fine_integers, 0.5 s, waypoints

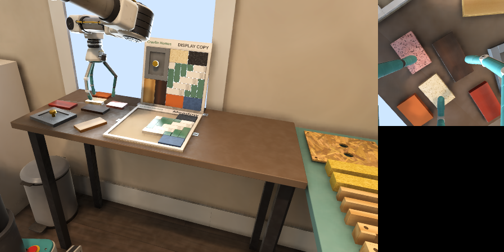R 539 -217 59, -15 -2 -99, -18 98 1, 104, tips 0 -59 200, 51 29 200, -50 29 199. Base. Camera -523 -583 477, 88 -4 -47, -2 -100 5
53919,-21697,5878,2752,-29815,31,10380,0,-5858,19966,5054,2915,19989,-5025,2892,19937,0,0,0

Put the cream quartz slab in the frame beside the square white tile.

56323,-17521,4253,4593,-29554,-881,10418,0,-5831,19963,5084,2938,19988,-5061,2902,19937,0,12,1
